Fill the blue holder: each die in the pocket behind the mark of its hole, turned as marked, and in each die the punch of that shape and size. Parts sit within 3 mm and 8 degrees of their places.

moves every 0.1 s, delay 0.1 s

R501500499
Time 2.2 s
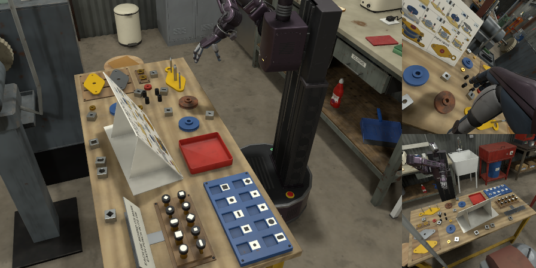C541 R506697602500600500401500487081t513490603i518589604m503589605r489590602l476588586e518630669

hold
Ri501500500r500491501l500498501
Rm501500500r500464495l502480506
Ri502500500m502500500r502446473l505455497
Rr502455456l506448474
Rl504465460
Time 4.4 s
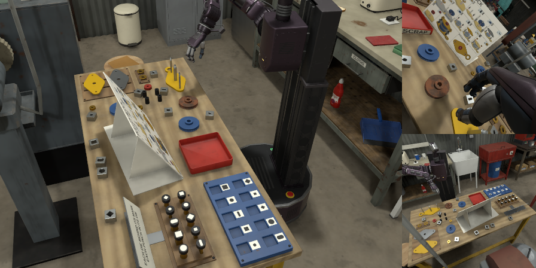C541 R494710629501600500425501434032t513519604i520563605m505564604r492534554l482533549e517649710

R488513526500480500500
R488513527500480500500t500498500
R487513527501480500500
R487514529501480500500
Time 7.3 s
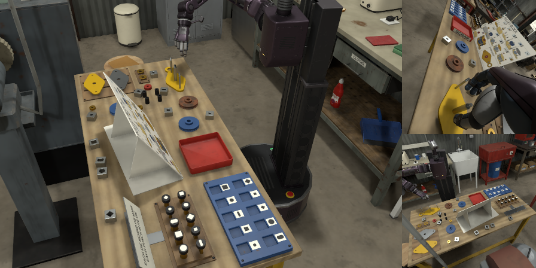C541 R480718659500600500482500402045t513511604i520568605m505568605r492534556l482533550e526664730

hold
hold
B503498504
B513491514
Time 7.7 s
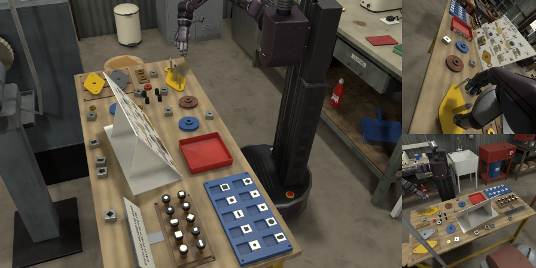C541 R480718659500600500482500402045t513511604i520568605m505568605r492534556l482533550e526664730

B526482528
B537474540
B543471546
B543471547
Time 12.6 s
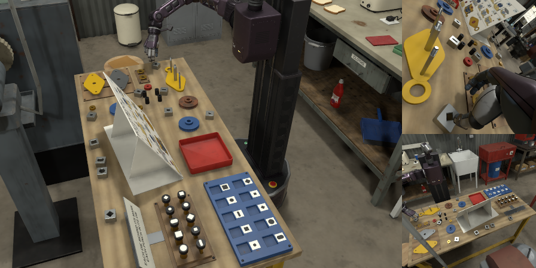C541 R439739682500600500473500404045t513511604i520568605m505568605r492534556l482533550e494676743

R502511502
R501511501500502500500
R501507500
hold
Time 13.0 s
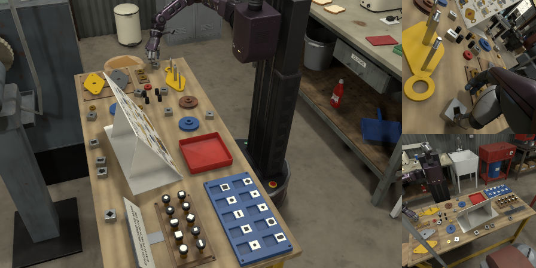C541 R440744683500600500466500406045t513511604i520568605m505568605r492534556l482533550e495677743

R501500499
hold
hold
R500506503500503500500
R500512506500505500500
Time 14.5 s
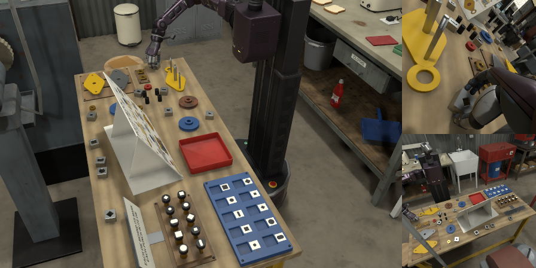C541 R439751685500600501461501408044t513511604i520568605m505567605r492534556l482533550e495679743

Rt500504500i500495500m500495500
Rt500499500i500495500m500495500
Ri500495500m500495500
Rt500504500i500498500m500499500
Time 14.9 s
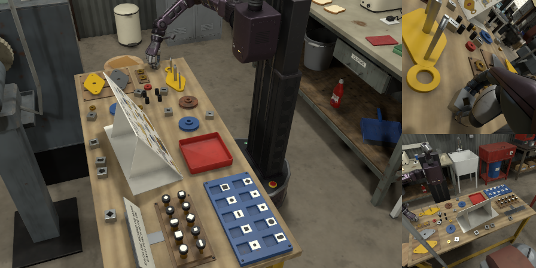C541 R439751685500600501461501408035t513514604i520561605m505561605r492534556l482533550e495679743

Rt501515498i500496499m500496499r500500498l500500498
Rt502525494i499492498m500493497
Rt502525493i499490497m500490496r500500497l501500498
Rt502525493i499487497m500488496l501500498
Rm499487496r500500498
Rr500500498l500500498
Ri498487497r500500498l500500498
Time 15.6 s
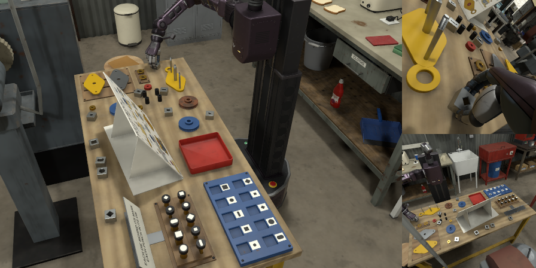C541 R439751685500600501461501408031t513517604i521560605m505560605r492534552l483533547e495679743

R501495499
R501486499r500500498l500500498
R501475496
R502466491
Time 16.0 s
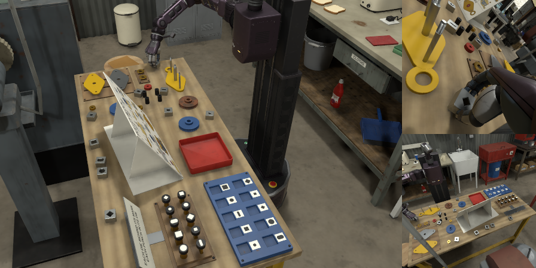C541 R439748685500600501461501408031t513517604i520560605m505560605r492534550l482533545e495678744

R504464482m500488496r500501498l500501499
R505469470500501500500
R507479458
R508490449500501500500e477487482
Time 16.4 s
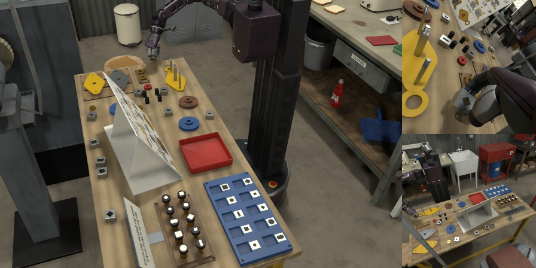C541 R441735677500600501460501408031t513517604i520560605m505560605r492535548l482534544e495676744

R510497444e470486475
R510499443499501500500r500501499l500501499e468487470
R511500441499501500500
R511500441
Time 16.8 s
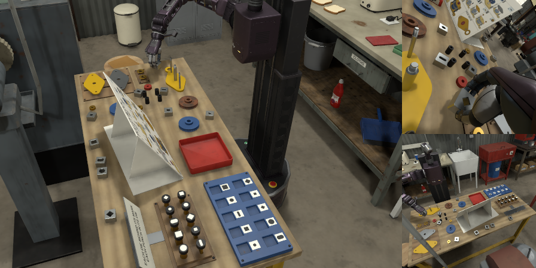C541 R444734656500600501459501409031t513517604i520560605m505560605r492535547l482535543e484671735

R511499441500501500500
R511499443
R511499442499501500500e474499454
R510500443499502501500e477500452
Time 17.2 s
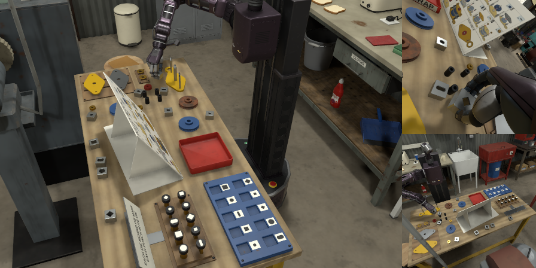C541 R448735633501600501458501409031t513517604i520560605m505560605r492535547l482535543e472669718

R510500443e480501450
R510500444
R510499448
R509499455500501500500
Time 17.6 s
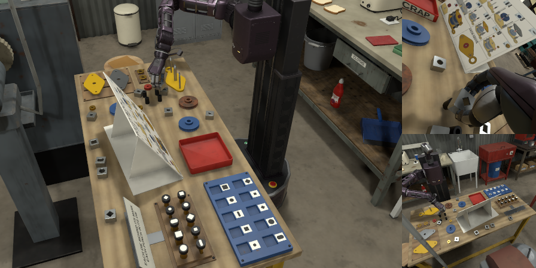C541 R452735611500600500457500410031t513517604i520560605m505560605r492535547l482535543e464670698

R507499465
R505499474
R504499483
hold
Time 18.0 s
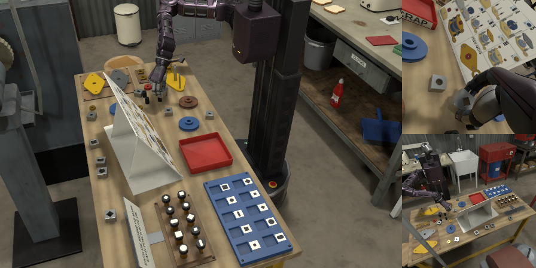C541 R454735598500600501456501410031t513517604i520560605m505560605r492535547l482535543e461671684

hold
hold
hold
hold
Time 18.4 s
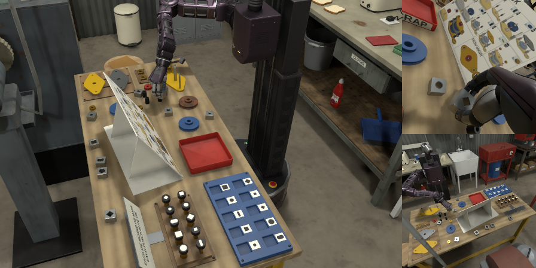C541 R455735597500600500456500410031t513517604i520560605m505560605r492535547l482535543e461671682

B501501503
B504503510
B508505521
B513508533
R500500498 B517511544
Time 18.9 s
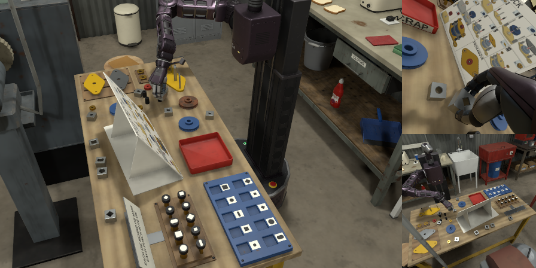C541 R455735592500600500459500409031t513517604i520560605m505560605r492535547l482535543e459671677

B521514553
B524516561
B526518568
B527519573
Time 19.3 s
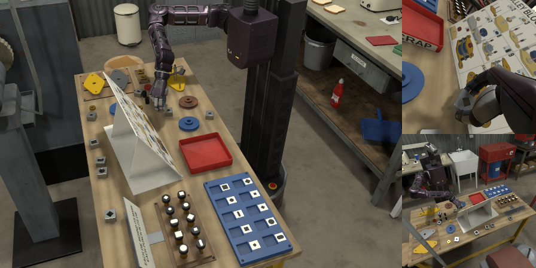C541 R458735571500600500471500404031t513517604i520560605m505560605r492535547l482535543e450672651

B529521577
B530521580
B530521578
B529521577
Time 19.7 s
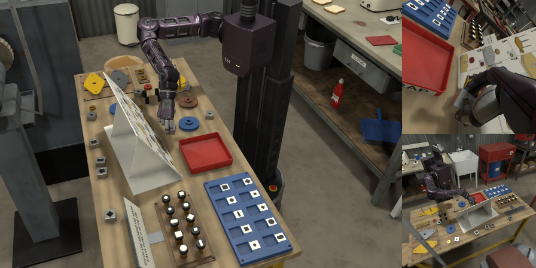C541 R472735531500600500496500400031t513517604i520560605m505560605r492535547l482535543e443672612

B528520573
B526518568
B523516561
B520514553
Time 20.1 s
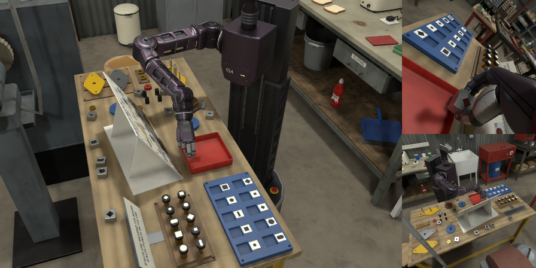C541 R491735500500600501518501402031t513517604i520560605m505560605r492535547l482535543e446671573

B517511544
B513508534
B509505523
B504503511
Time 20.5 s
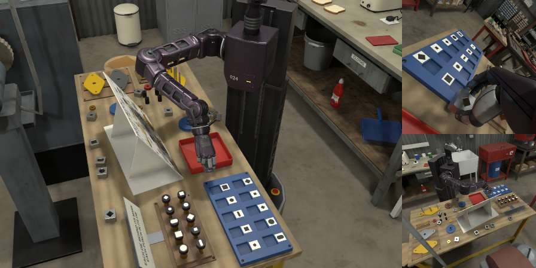C541 R507735483500600500531501405031t513517604i520560605m505560605r492535547l482535543e452671549

hold
hold
hold
hold
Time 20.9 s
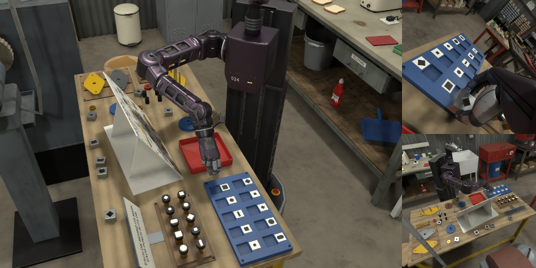C541 R510735482500600500533500406031t513517604i520560605m505560605r492535547l482535543e453671546

hold
hold
R509498494
R517498485499500501500
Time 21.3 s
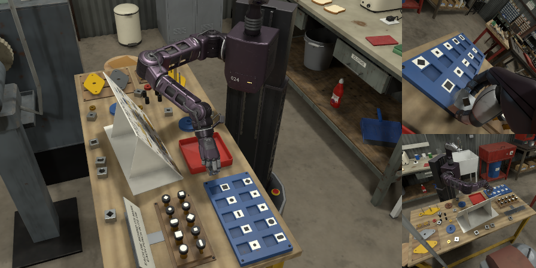C541 R509735481500600500533500406031t513517604i520560605m505560605r492535547l482535543e453672546

R527498475498500501500
R533498470497500502500
R538498466496500502500
R540497463495501502500e543503471
